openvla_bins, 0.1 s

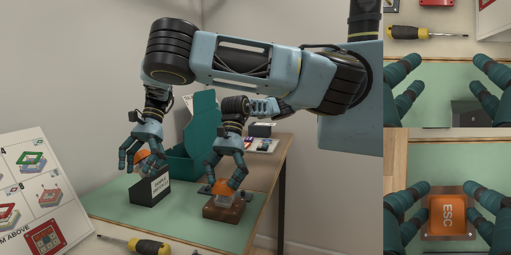R 82 143 675, -21 92 -33, -90 -4 44, 35, tips 19 -26 131, 19 25 131, -19 30 132, -19 -29 131. L -139 106 665, -21 92 -34, -90 -5 43, 57, tips 19 36 131, 19 -36 131, -19 -36 131, -19 36 131. Base. Camera 378, -5 -98 -21

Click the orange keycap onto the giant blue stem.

128 127 128 128 128 128 81 128 128 128 128 128 128 128 128 128 128 128 128 128 128 128 128 128 128 131 128 128 128 128 128 128 128 128 128 128 128 128 128 128 128
